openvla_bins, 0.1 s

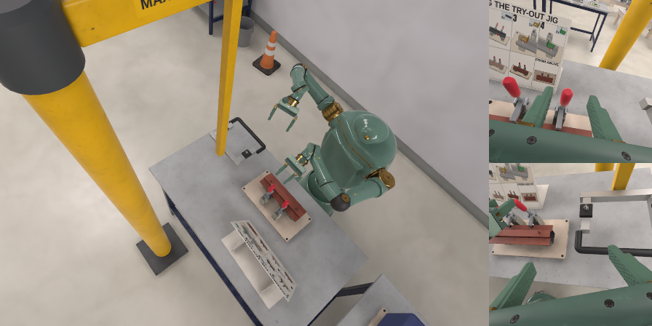R 185 -212 1529, -47 81 35, -81 -55 19, 106. L 190 76 1460, -75 66 5, -62 -72 30, 51. Base. Camera 1566, 12 -47 -88

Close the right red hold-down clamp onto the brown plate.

128 128 128 128 128 128 245 128 128 128 128 128 128 117 128 128 128
